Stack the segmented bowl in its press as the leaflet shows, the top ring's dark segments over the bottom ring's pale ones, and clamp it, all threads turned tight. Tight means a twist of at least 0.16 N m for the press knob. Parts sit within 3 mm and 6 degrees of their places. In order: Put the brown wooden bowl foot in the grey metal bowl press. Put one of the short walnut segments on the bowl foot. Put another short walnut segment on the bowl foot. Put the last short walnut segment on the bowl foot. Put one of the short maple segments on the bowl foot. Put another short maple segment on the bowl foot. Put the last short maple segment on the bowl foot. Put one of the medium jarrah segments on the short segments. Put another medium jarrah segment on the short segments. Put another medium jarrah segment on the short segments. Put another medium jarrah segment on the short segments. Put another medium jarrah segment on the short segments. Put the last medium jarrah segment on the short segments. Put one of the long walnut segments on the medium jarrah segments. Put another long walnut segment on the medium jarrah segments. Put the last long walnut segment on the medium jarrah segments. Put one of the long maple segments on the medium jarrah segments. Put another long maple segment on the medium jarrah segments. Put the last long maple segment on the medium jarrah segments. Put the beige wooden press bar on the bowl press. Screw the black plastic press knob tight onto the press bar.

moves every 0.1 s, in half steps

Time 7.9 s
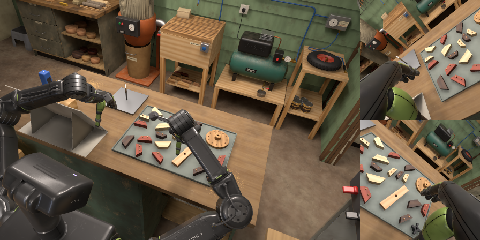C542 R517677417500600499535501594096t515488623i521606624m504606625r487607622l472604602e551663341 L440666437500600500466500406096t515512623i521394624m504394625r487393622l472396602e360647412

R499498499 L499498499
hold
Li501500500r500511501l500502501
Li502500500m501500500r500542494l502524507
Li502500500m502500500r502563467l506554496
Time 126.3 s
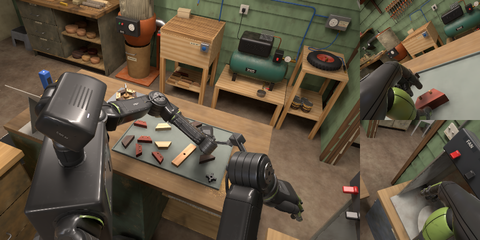C542 R564638329499600500598501519096t515488623i521606624m504606625r487607622l472604602e517625261 L553733478512593536502536407023t515479624i515427625m506456574r490459565l478460558e483671469

L490482518461508488500r500501501
L490484515466508488500r500501501l500501501
L493486510473506489500
L496492504486502494500
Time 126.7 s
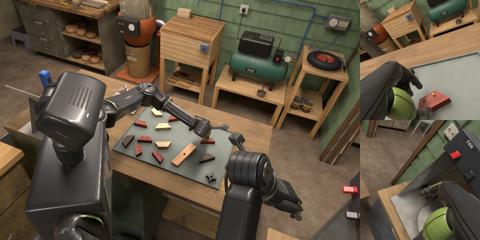C542 R564638329499600500598501519096t515488623i521606624m504606625r487607622l472604602e517625261 L552731480521597513500513401023t515479624i515427625m506456574r490460566l478460559e472667478

L499496501494500497500
L499498499
hold
hold
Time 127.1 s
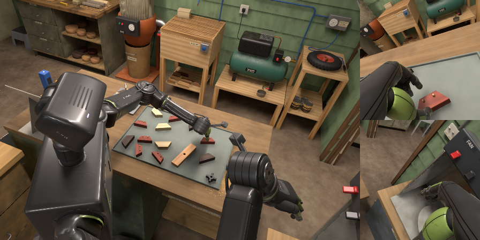C542 R564638329499600500598501519096t515488623i521606624m504606625r487607622l472604602e517625261 L552730480523597508499509400023t515479624i515427625m506456574r490460566l478461559e471667478

hold
hold
L497496497
hold
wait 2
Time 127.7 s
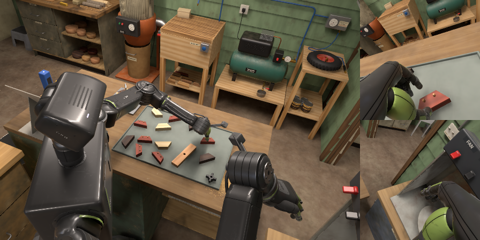C542 R564638329499600500598501519096t515488623i521606624m504606625r487607622l472604602e517625261 L552730480523597509499509400023t515479624i515427625m506456574r490460566l478461559e471667478

L499516501500496500500
L500534500500492500500
L500542500
L500536500
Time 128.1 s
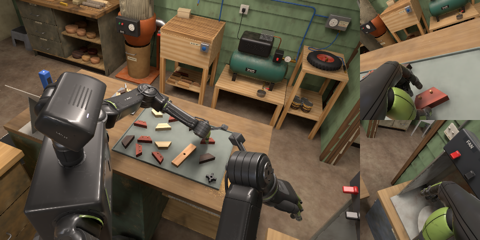C542 R564638329499600500598501519096t515488623i521606624m504606625r487607622l472604602e517625261 L552736480522597509503509400023t515479624i515427625m506456574r490460566l478461559e473670477

L497518500
L496504498
hold
Lt500495500i499505500
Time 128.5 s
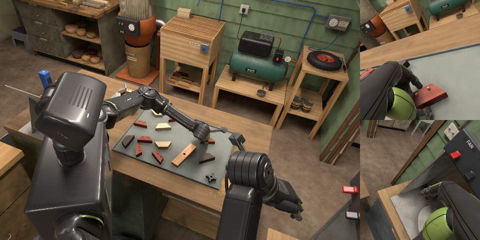C542 R564638329499600500598501519096t515488623i521606624m504606625r487607622l472604602e517625261 L552739480523597509503509400023t515479624i515427625m506456574r490460566l478461559e473671476

L499498499
Li500505500
Lt501497499i501504499l501500500
L499498499t501492498i502509498m500500498r500500498l501500499
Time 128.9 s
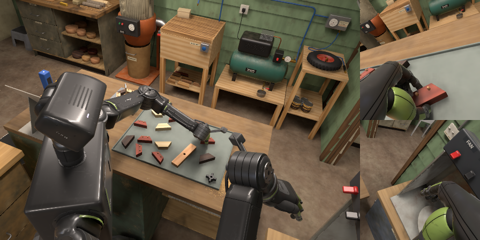C542 R564638329499600500598501519096t515488623i521606624m504606625r487607622l472604602e517625261 L552739480523597509503509400016t515475624i515431625m506456574r490460566l478461559e473671476

Lt501485496i502515496m500500497r500500497l501500497
Lt501484496i502516496m500500497r500500497
Lm500500497r500500497l501500498
Lm500500497r500500497l500500498
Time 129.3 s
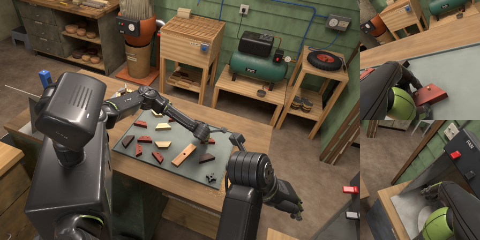C542 R564638329499600500598501519096t515488623i521606624m504606625r487607622l472604602e517625261 L552739480523597509503509400013t515473624i516434625m506456571r490460563l479460556e473671476

Lm500500497r500500497l500500498
Lm500500497r500500497l500500498
hold
Lt502484496m500500497r500499498l500499498
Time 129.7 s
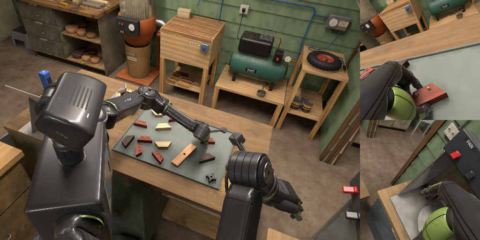C542 R564638329499600500598501519096t515488623i521606624m504606625r487607622l472604602e517625261 L552739480523597509503509400013t515474624i516434625m506456567r490460559l479460554e473671476

L499494499
L499480499m500500497r500499498l500499498
L497460500
L493442507503500497500e488472514
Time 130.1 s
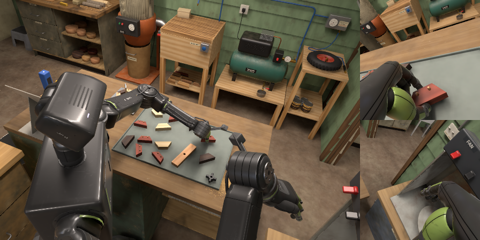C542 R564638329499600500598501519096t515488623i521606624m504606625r487607622l472604602e517625261 L552734480523597509503509400013t515473624i516434625m507456563r490459557l478459551e473670477

L481432518504500493500m500499499r499499499l500499499e477466522
L459438544509500483500
L434452570513500476500
L414464584515500475500r500498500
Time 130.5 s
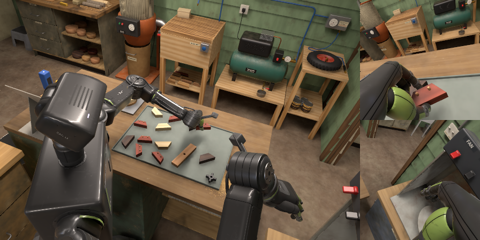C542 R564638329499600500598501519096t515488623i521606624m504606625r487607622l472604602e517625261 L542722492535592517505516401014t515473624i516434625m507455562r490458556l478458551e460663484

L404472585516500479500
L402476579517498486500
L399478576517498492500
L395482572516498496500
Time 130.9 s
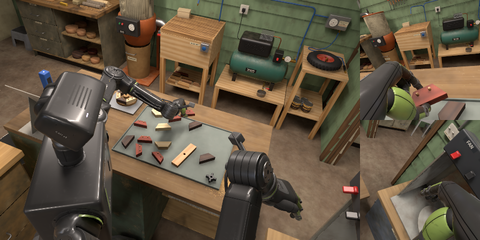C542 R564638329499600500598501519096t515488623i521606624m504606625r487607622l472604602e517625261 L521717510544585528508528404013t515473624i516434625m507455562r490457556l478458551e435658490

L391484568513496502500
L389486563511494506500
L389488561508494509500
L388488556504494510500e416466481
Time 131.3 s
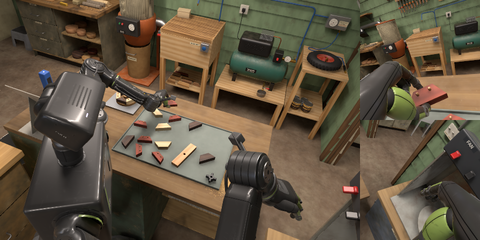C542 R564638329499600500598501519096t515488623i521606624m504606625r487607622l472604602e517625261 L497715525538585536510535407013t515473624i516434625m507455562r490457556l478458551e415649488

L385488553501492510500e420464474
L384490549497492511500e427462470
L380492548493492513500e427460464
L379492543488492511500
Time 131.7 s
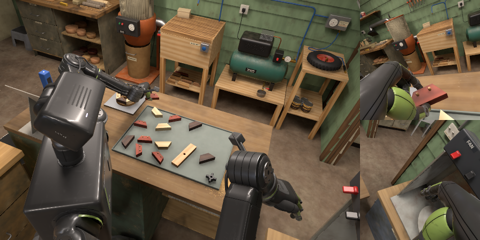C542 R564638329499600500598501519096t515488623i521606624m504606625r487607622l472604602e517625261 L471714536529589534512532406013t515473624i516434625m507455562r490457556l478458551e398641481

L377494536486492511500
L377498530479492509500
L380502525474492508500
L395512517473494503500
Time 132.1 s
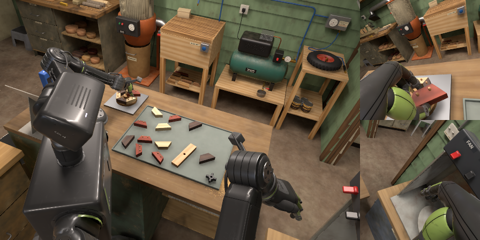C542 R564638329499600500598501519096t515488623i521606624m504606625r487607622l472604602e517625261 L445715542521596520516517403013t515473624i516434625m507455562r490457556l478458551e387631472

L413522510476496501500
L449534504484498501500
L480538499
L497526497
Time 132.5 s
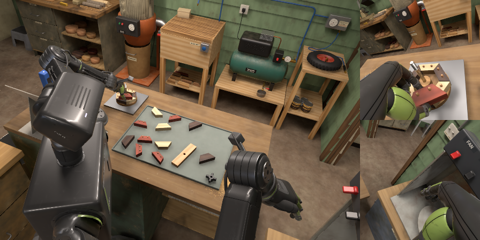C542 R564638329499600500598501519096t515488623i521606624m504606625r487607622l472604602e517625261 L435723543521597511517507402013t515473624i516434625m507455562r490457556l478458551e387628471

L500508497500500500500
hold
hold
hold
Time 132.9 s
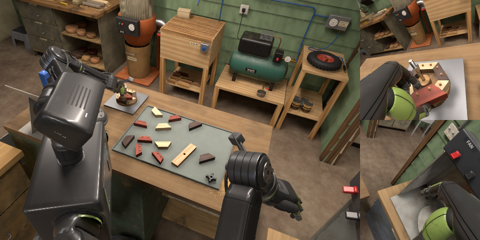C542 R564638329499600500598501519096t515488623i521606624m504606625r487607622l472604602e517625261 L436723542521597511517507402013t515473624i516434625m507455562r490457556l478458551e387629471

hold
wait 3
L500498497
L500500500499500499500
L500504506497500494500
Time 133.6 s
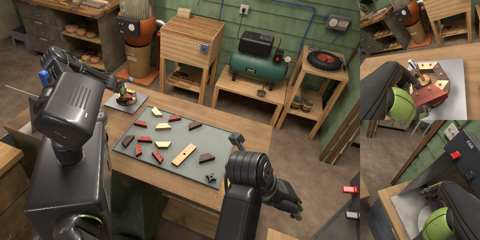C542 R564638329499600500598501519096t515488623i521606624m504606625r487607622l472604602e517625261 L436724543522597510517506402013t515473624i516434625m507455562r490457556l478458551e387629472

L498506507496500493500
L498506507497502494500
L498504504499502496500
L499502501
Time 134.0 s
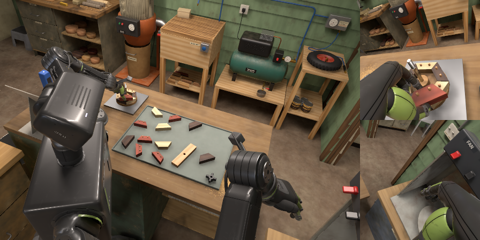C542 R564638329499600500598501519096t515488623i521606624m504606625r487607622l472604602e517625261 L436725544526596508516504401013t515473624i516434625m507455562r490457556l478458551e388630473

L497502500
L497502500
L499502499
L500504497
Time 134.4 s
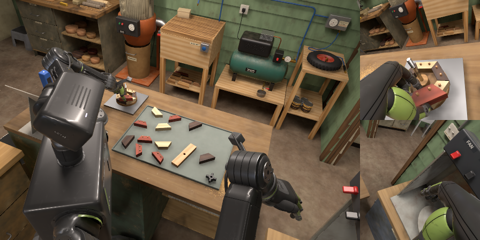C542 R564638329499600500598501519096t515488623i521606624m504606625r487607622l472604602e517625261 L435727545526596508516504401013t515473624i516434625m507455562r490457556l478458551e388631473

L500506497
L499506499
L499504499
hold
hold
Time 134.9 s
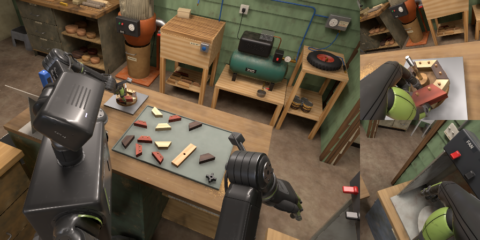C542 R564638329499600500598501519096t515488623i521606624m504606625r487607622l472604602e517625261 L435728545526596508516504401013t515473624i516434625m507455562r490457556l478458551e388633473

Lt502486497i501514496
L502498496t501494499i500506499
Lt500501500i500499500
Lt500503500i501497500
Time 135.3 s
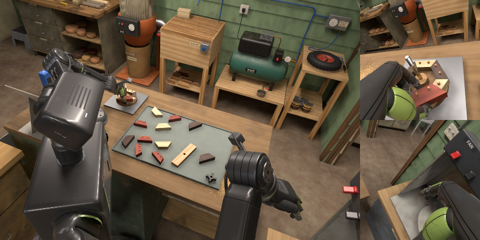C542 R564638329499600500598501519096t515488623i521606624m504606625r487607622l472604602e517625261 L436728544526596508516504401016t516474624i515432625m507455562r490457556l478458551e388632473

Lt500505500i501496500
Lt500506500i501495500m500501504r500501502l500501501
Li500496500m500502507r500502506l501502505
Lm500502507r500501504l500501504
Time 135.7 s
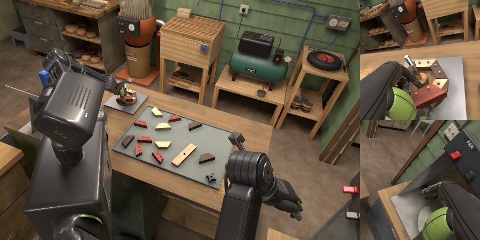C542 R564638329499600500598501519096t515488623i521606624m504606625r487607622l472604602e517625261 L436728544526596508516504401023t515480624i516427625m507456566r490458559l478459552e388633473

Li499499500m500500506r500503504l500500504
Lm500499505r500502504l501501504
L497496497r500501504
L499492496r500499503l501501503
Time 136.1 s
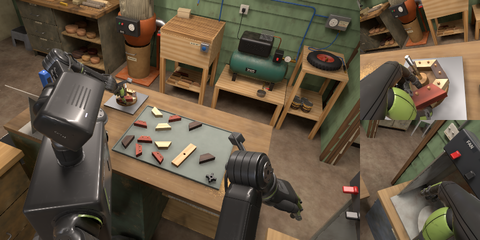C542 R564638329499600500598501519096t515488623i521606624m504606625r487607622l472604602e517625261 L436728544526596508516504401024t515481624i515426625m507456573r490460564l479461558e388632473

L499478496
L500464497l500500501
L509448495500506500500
L526440489500514500500i500501500
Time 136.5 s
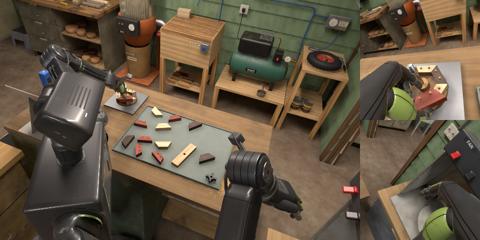C542 R564638329499600500598501519096t515488623i521606624m504606625r487607622l472604602e517625261 L437720544526596507513504401024t515481624i515426625m507456574r490460566l479461560e388627471

L559450475500536500500t500495499i501505499r500500499l500500499
L592468457500558500500t499500500i500501500r500501500l501500500
L608482442499570501500t500500501r500500501l501500500
L611490431499578501500r500500501l500500501
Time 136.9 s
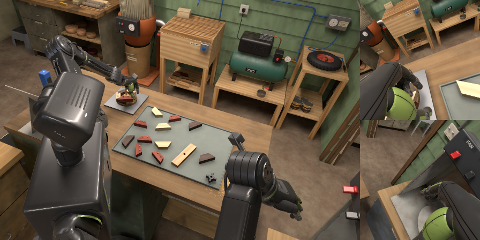C542 R564638329499600500598501519096t515488623i521606624m504606625r487607622l472604602e517625261 L453714535526597497478503403022t515480624i515427625m507456574r490460566l479461559e395618472

L604494421500582500500
L594498411499580499500
L582500403499580501500
L569502402499582501500
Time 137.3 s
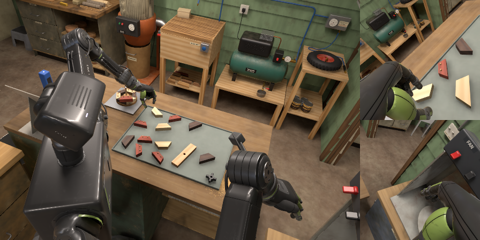C542 R564638329499600500598501519096t515488623i521606624m504606625r487607622l472604602e517625261 L476714514517597481421502438023t515480625i515427625m507456574r490460566l479461560e410611476

L555502404500582500500e545498513
L542504405500580500500
L528506410500580500500
L517508413500582500500
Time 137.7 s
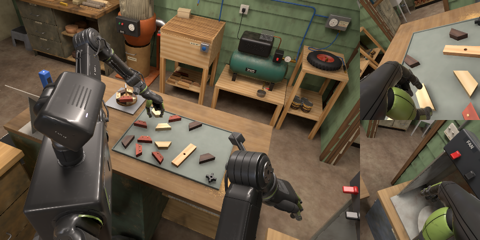C542 R564638329499600500598501519096t515488623i521606624m504606625r487607622l472604602e517625261 L484715494503597475400502495023t515480625i515427625m507456574r490460566l479461560e420611478

L507508420500580500500
L498508425500580500500
L489510436501582501500
L482512446501582501500
